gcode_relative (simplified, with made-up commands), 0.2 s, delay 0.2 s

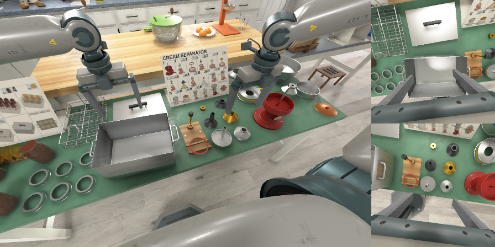R 421 -364 260, 0 0 -100, 0 -100 0, 128. L 556 87 265, 0 0 -100, 0 -100 0, 128. Base. Camera 126 -26 653, 58 -19 -79, -32 -95 0

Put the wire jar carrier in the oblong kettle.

T1 G91 G1 X-0.1 Y-0.4 Z-0.1
T2 G91 G1 X31.6 Y35.5 Z-11.7 A0.2 B-0.4 C-0.1 S67.2
